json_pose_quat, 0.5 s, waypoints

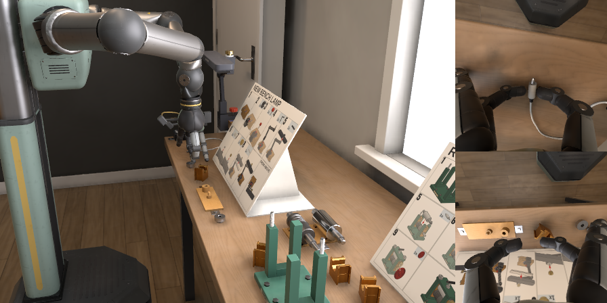R 414 -332 91, 0 1 -100, -5 100 1, 26, tips 0 -23 129, 23 98 133, 0 21 131, -23 102 129. L 457 -64 0, -1 0 -100, -8 100 0, 15, tips 0 18 129, 23 -101 131, 0 -15 130, -23 -103 129. Base. Camera 233 -1549 557, 22 91 -35, 97 -23 0
{"right": {"position": [0.414, -0.332, 0.091], "rotation": [0.000, 0.024, -1.000, -0.003], "gripper": 0.026, "thumb": [0.000, -0.023, 0.129], "index": [0.023, 0.098, 0.133], "middle": [0.000, 0.021, 0.131], "ring": [-0.023, 0.102, 0.129]}, "left": {"position": [0.457, -0.064, 0.000], "rotation": [0.003, 0.041, -0.999, 0.002], "gripper": 0.015, "thumb": [0.000, 0.018, 0.129], "index": [0.023, -0.101, 0.131], "middle": [0.000, -0.015, 0.130], "ring": [-0.023, -0.103, 0.129]}, "base": [0.000, 0.000, 0.000]}

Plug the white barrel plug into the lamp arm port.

{"right": {"gripper": 0.027, "index": [0.023, 0.102, 0.129]}, "left": {"position": [0.457, -0.064, -0.001], "gripper": 0.007, "thumb": [0.000, 0.017, 0.129], "index": [0.023, -0.103, 0.129], "middle": [0.000, -0.010, 0.130], "ring": [-0.023, -0.103, 0.130]}}
